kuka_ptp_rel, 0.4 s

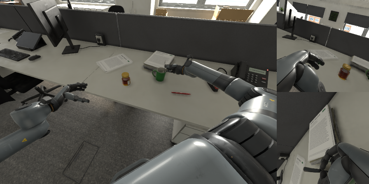R joints 4 77 -13 84 124 -21 68, 634 -511 857, 68 73 -7, 56 -58 -59, 0, tips 17 35 107, 24 51 109, 6 44 69, -13 41 62. L joints 40 76 -64 117 2 -4 132, 560 75 902, 4 -83 -56, -99 5 -14, 88, tips 17 6 124, 28 -99 125, 6 -99 124, -17 -99 121. Torso joints 551. Camera 121 -35 1304, 60 -29 -75, -44 -90 0

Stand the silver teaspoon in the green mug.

R: PTP_REL {A1 -0.15, A2 -0.77, A3 0.34, A4 -0.51, A5 -0.03, A6 -0.34, A7 -0.79}
L: PTP_REL {A1 0.03, A2 0.00, A3 -0.03, A4 0.04, A5 0.00, A6 -0.06, A7 0.00}
L: GRIP(88.6)
